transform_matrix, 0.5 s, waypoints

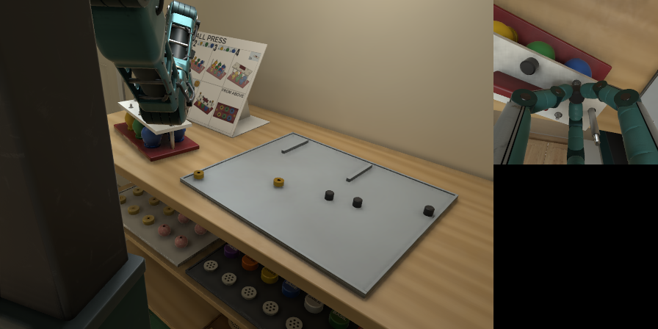R 563 203 126, 0 0 -100, -60 -80 1, 13, tips 0 -13 151, 13 8 151, -13 8 151. Base. Camera -317 -308 468, 84 28 -47, 33 -94 3
matrix: 0.803 -0.596 -0.004 0.563 -0.596 -0.803 -0.004 0.203 -0.001 0.006 -1.000 0.126; gripper: 0.013; thumb: 0.000 -0.013 0.151; index: 0.013 0.008 0.151; middle: -0.013 0.008 0.151
base: 0.000 0.000 0.000

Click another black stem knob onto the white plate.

matrix: 0.803 -0.596 -0.001 0.563 -0.596 -0.803 0.002 0.203 -0.002 -0.001 -1.000 0.110; gripper: 0.017; thumb: 0.000 0.011 0.135; index: -0.018 -0.010 0.127; middle: 0.018 -0.010 0.127
